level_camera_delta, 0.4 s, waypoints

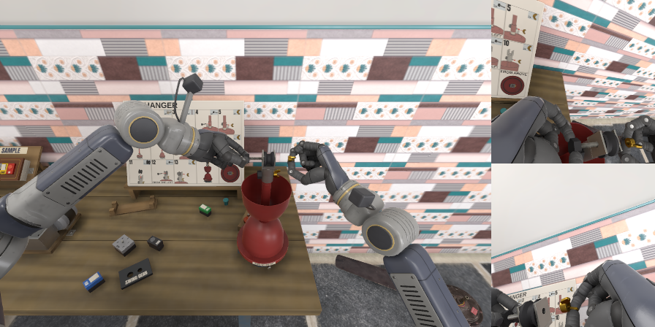R 96 298 422, -83 28 48, 25 -59 77, 0, tips 18 40 105, 19 51 107, 7 45 63, -10 43 56, -22 42 51. L 8 294 408, 84 51 -19, -2 -32 -95, 5, tips 18 -33 107, 19 -60 108, 6 -45 62, -10 -43 56, -22 -42 51. Base. Head 0 36. Camera 1380, 0 59 81, 100 0 0

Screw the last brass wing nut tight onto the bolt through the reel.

R500500500500500500501t503513493i503487491m500500500r500500500l501499500 L514501502523500499495t501484492i503516490m500500500r500501500l500500500 B500500500
